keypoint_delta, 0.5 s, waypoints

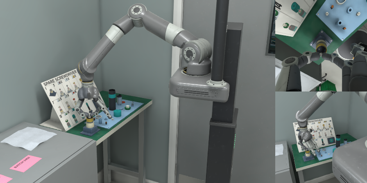R -261 804 1844, 1 100 0, 98 -1 19, 4, tips 0 -15 158, 30 101 173, 0 12 160, -30 108 170. Base. Camera 899, 0 34 94, 100 0 0

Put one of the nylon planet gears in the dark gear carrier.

R500503500505500501496500499t500502499i500500500m500495498r500500500 B500500500
